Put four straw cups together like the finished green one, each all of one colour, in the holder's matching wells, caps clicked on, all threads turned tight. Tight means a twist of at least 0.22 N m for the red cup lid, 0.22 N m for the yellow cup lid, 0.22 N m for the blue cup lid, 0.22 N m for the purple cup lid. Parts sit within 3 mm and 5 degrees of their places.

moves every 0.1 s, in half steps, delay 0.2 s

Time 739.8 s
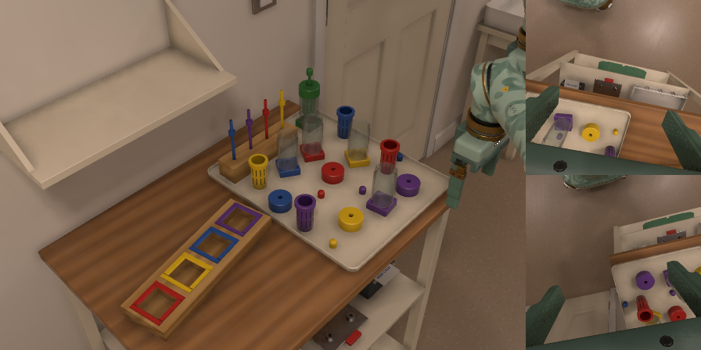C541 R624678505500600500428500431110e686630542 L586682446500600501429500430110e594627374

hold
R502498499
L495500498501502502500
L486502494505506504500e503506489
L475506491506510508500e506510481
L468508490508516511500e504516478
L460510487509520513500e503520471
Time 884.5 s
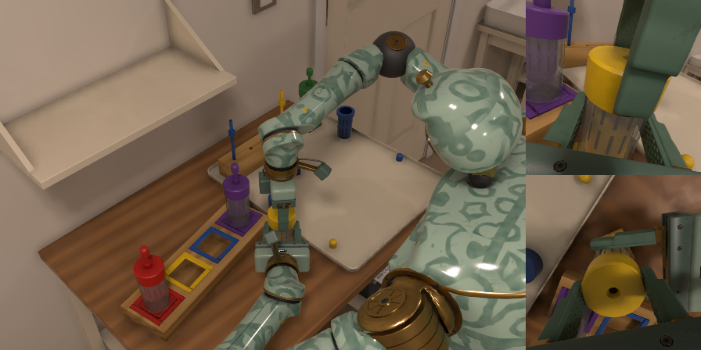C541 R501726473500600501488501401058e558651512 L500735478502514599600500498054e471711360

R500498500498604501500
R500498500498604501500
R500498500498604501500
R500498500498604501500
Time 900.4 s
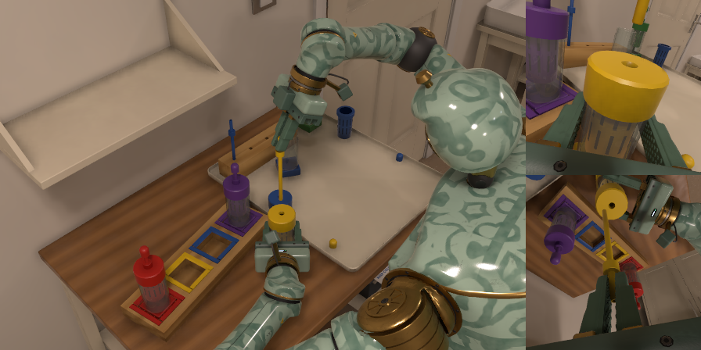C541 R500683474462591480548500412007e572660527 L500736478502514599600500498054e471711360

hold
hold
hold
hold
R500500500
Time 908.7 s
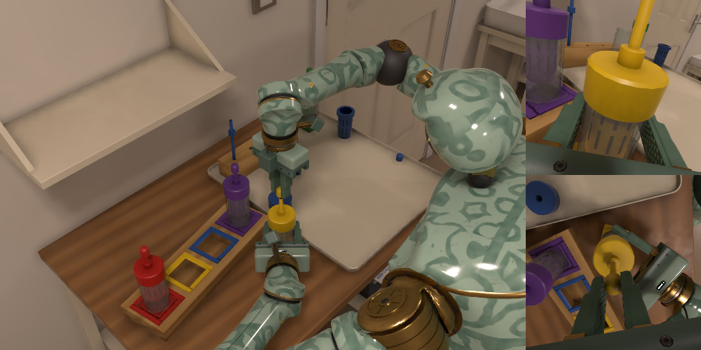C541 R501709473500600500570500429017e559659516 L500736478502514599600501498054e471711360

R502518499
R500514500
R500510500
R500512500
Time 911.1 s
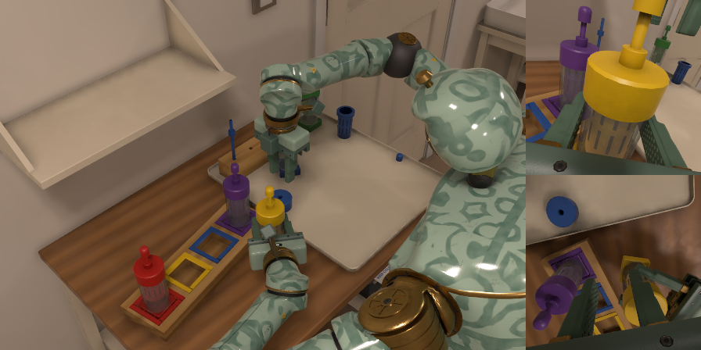C541 R502706490500600500570500429034e568657523 L490724469479515597598500521054e470705351

R509526604 L444498444500462500500
R509526604 L439500444500462500500
R510526605 L429500447501462502500
R509528604 L419500452501464502500
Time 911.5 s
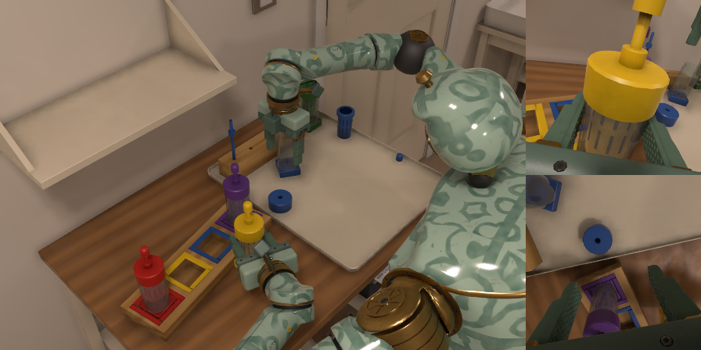C541 R504711509500600499570499429072e573659528 L480723458457514589590500543054e472706346

R508528602 L423500470500474500500
R507526600503498501500 L435500493
R507520587 L459500503500496500500
R506516567 L483498502
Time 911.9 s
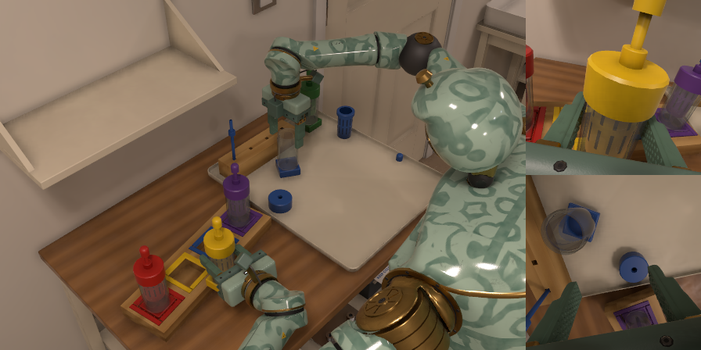C541 R506718535500600499570499429072e578663532 L463724449437514576577500564054e473705340

R503510541
L502498499
hold
hold
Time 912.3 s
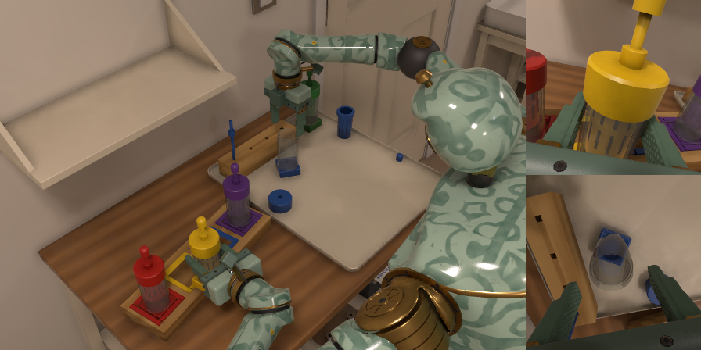C541 R507721547500600500571500429072e577665532 L459723450436514575576500565054e473704340

hold
hold
R502524499 L481500515
R502550499500502500500 L458500531e488494524
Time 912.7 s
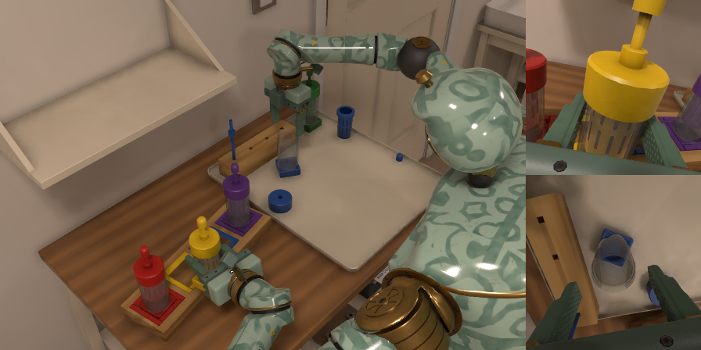C541 R507721547500600500571500429072e577665532 L459724450436514575576500565054e473704340

R500558500 L444498540501498502500e484490533
R500546500 L443500539e487494532
R501530497 L459508526
R501518497498500501460 L480518513
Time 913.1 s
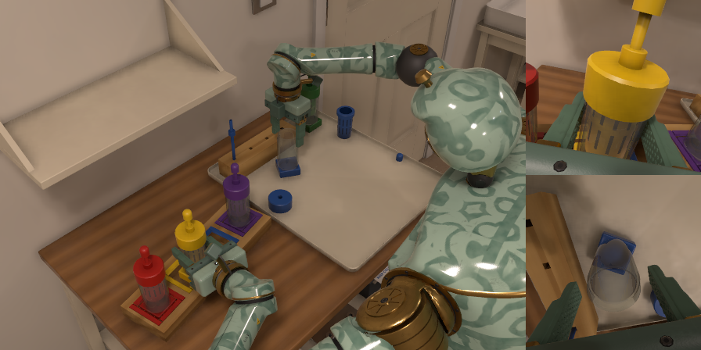C541 R507732547500600500570500429072e577671532 L448724457435513575576500565054e470703347

R502508499498500501460 L494524505
R502502499500500500460 L500528500
R502502499500500500490 L502530499
R502502499500500500490 L502528499499500498518
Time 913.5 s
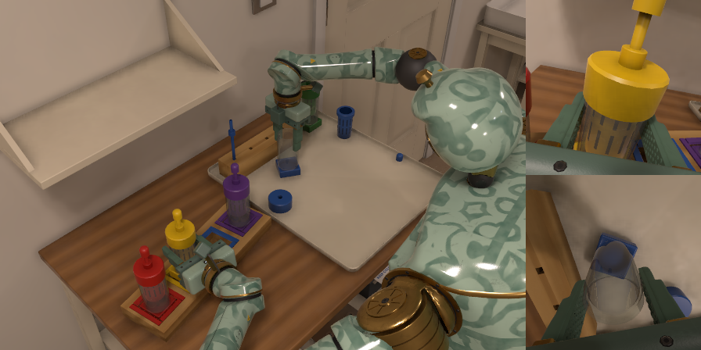C541 R507734547500600500570500429054e577672532 L445729459435513575576500565054e471705349

R502502499500500500490 L502516499
hold
hold
R502496499 L502498499
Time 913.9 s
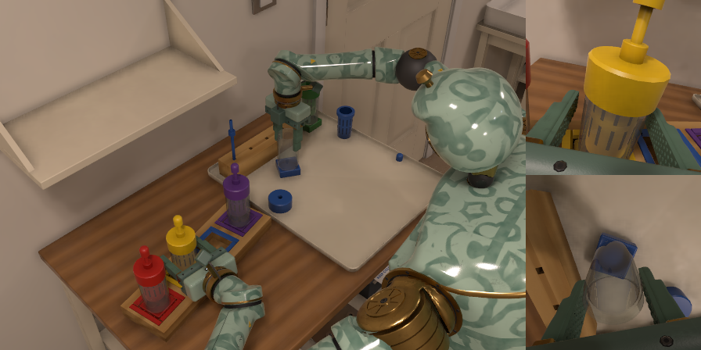C541 R507734547500600500570500429054e577672532 L445733459435514575576500565072e471707349

R503470492
R501444479 L504498495
R496440445 L520496474
R495454412500498500500 L543498453
R493472395 L565500443501508502500
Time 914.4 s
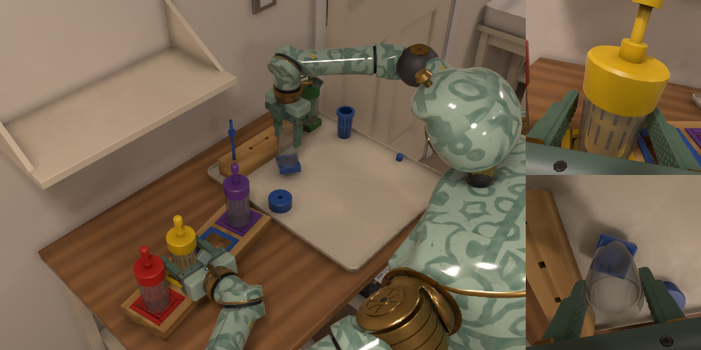C541 R507727544500600500570500429054e578667532 L446732458435514575576500565072e472707347

R493484391 L582500450503518501506
R493490387 L599502478502532499500
R493492387500498500500 L607504507500544500500e503484480
R492494389500496500500 L609506527500552500500
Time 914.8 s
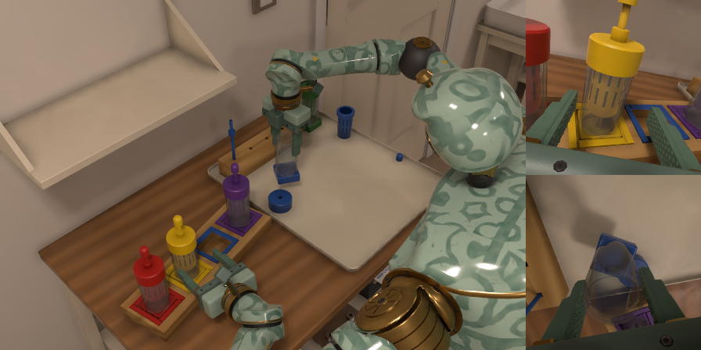C541 R505722522500600500571500429054e576665531 L461733448442513581581500558078e475705336

R492494389 L603508534500554500500
R492498389497498499500 L604508539500554500500
R493502391 L601506538500552500500
R493520395 L587506533500540500500
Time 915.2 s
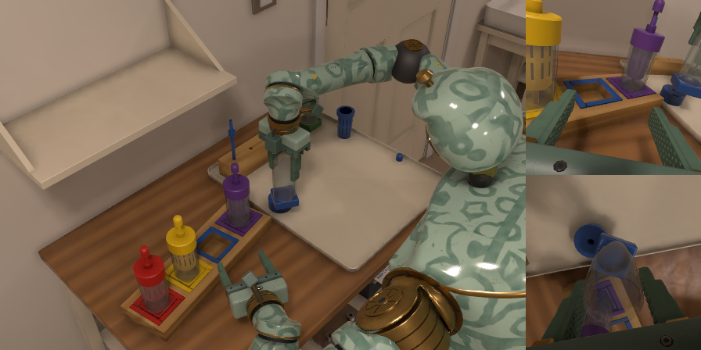C541 R503720498500600501572501431054e568665526 L483734454475513596597500525078e475704337

R492538407498498501500 L565504525500528500500
R495556435 L539502514500516500500
R499562467
R501548488
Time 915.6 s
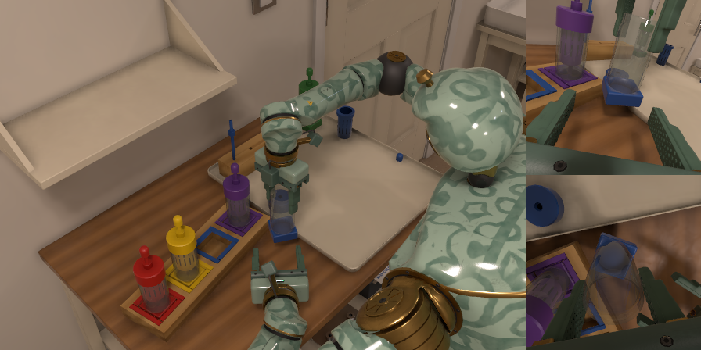C541 R501726477500600500573500431054e559670519 L499736460500513599600500500078e473707342

R501528497
R500512500
hold
hold
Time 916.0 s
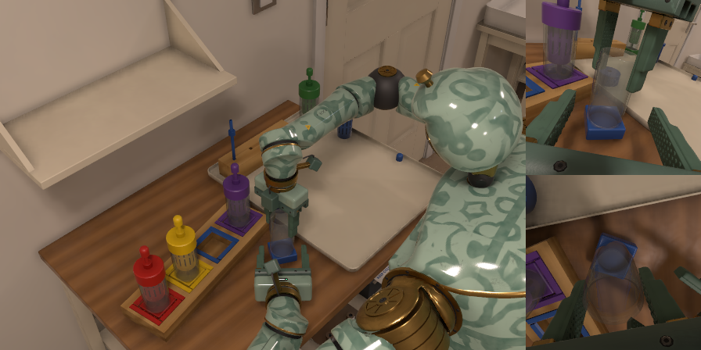C541 R501735474500600500573500431054e558675518 L500736460501513599600500499078e473707342

R500500500
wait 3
R500498500
hold
hold
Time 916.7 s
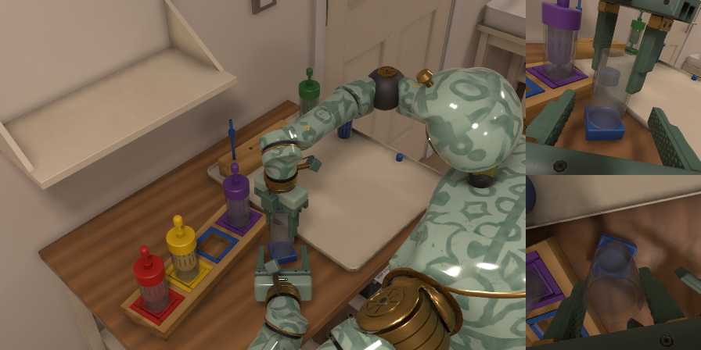C541 R501735474500600499573500431054e558675518 L500736460501514599600500499078e473707342

hold
R502498499500500500516
R502500499
hold
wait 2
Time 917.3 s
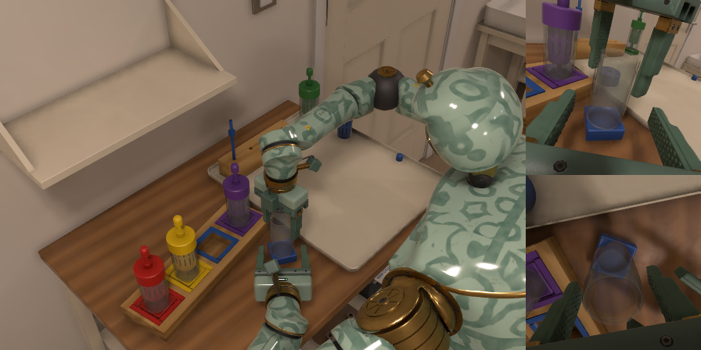C541 R501735474500600499573500431070e558675518 L500736460501513599600500499078e473707342

R500480500
R501452502
R509432518502498499500 L501500520
R520428539500496500500 L503500553
R531448567500496500500 L500500574
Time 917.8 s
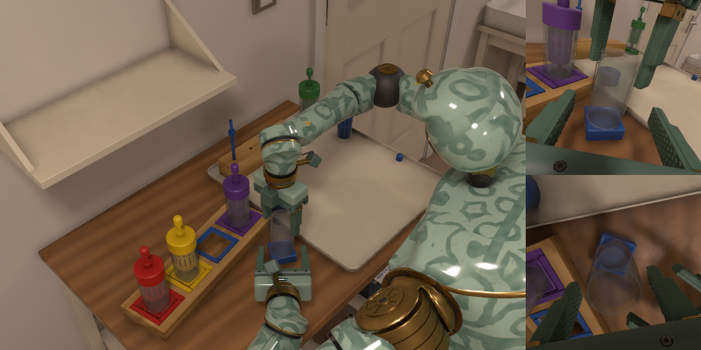C541 R501730474500600500573500431070e558672518 L500736460501513599600500499078e473707342

R538476591500494500500 L501500576
R542496598500492500500 L502500560
R545504599502492499500 L502500538498500501460
R545508599502492499500 L500498518498500501460
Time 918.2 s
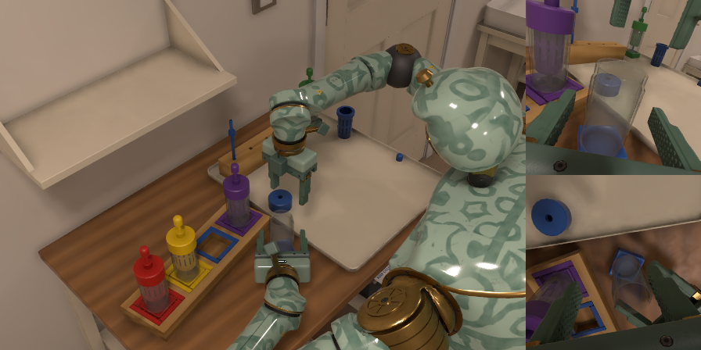C541 R508720490499600500576500435070e572665529 L500736475502513599600500498078e471710359

R543510599502492499500 L500498504500500500460
R543510599502490499500 L500498500500500500490
R543508599500490500500 L500498500500500500490
R544510601500492500500 L500498500500500500490
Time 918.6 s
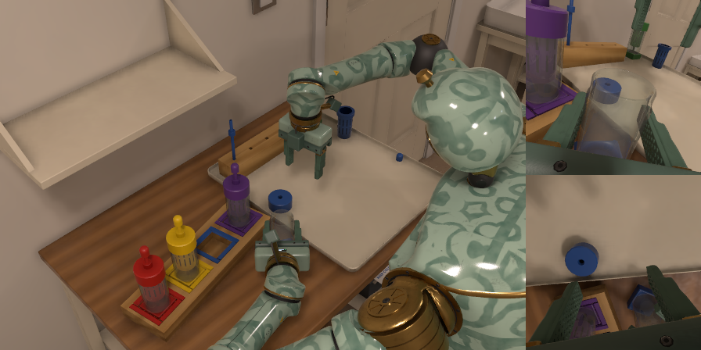C541 R516721509499600500579500439070e584665535 L500736479502514599600500498054e471710361

R544510601502492499500
R545510599502490499500
R543508599502490499500
R543508599502492499500 L502500499
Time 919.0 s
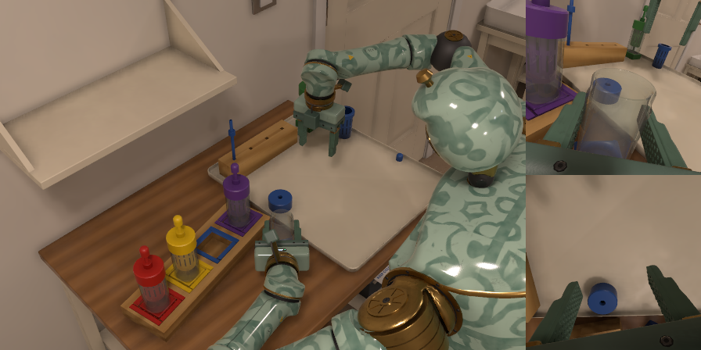C541 R526724533500600499584500446070e600666540 L500736479502514599600500498054e470710361

R543508599502492499500
R543510599503492501500
R543508599503492501500
R545510599500492500500
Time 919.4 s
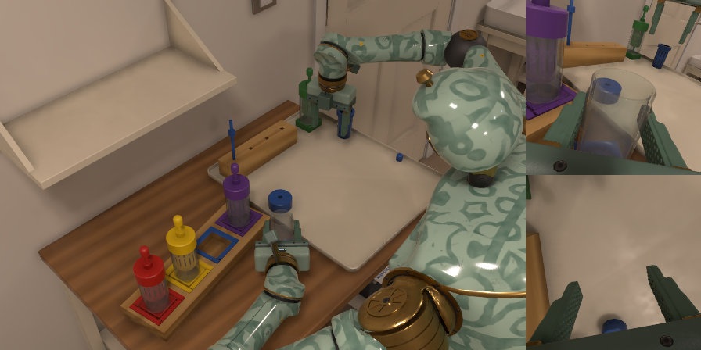C541 R536726555500600500587500451070e607667541 L500736479502514599600500498054e471710361

R542510598500492500500
R535508585
R528504567503496501500
R517502541
